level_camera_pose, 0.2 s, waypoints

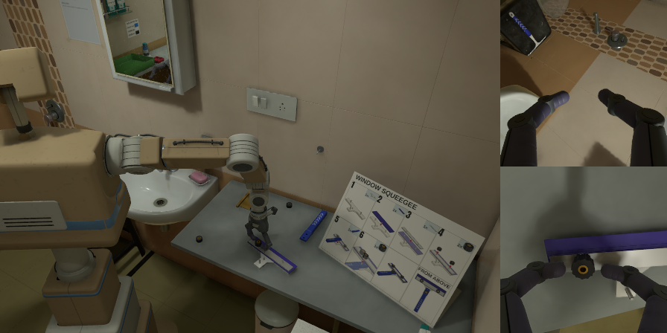R 24 1052 1003, 0 100 0, 61 0 -79, 38, tips 0 -28 130, 0 27 131. L -900 805 1311, -12 51 85, -48 -78 40, 35, tips 0 26 146, 0 -25 146. Base. Camera 1076, 0 57 82, 100 1 0
R506763501500600500561500421038t500500500i500500500 L275701578488551585452422540035t500500500i500500500 B500500500

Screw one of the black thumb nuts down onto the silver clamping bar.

R506763501499600500588500453039 L275701578488551585453422540035 B500500501
